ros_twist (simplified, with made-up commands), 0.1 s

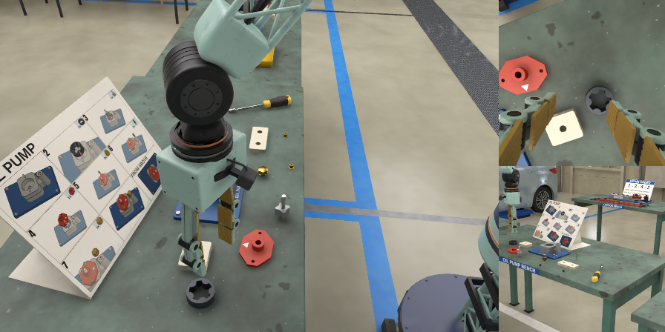R 821 263 122, -1 -1 -100, 47 88 -2, 76. Camera 714 712 691, 7 -77 -63, -99 -10 2

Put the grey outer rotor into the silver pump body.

twist: {linear: {x: 0.060, y: 0.108, z: -0.114}, angular: {x: -0.07, y: -0.01, z: -0.03}}
gripper: {position: 0.076}
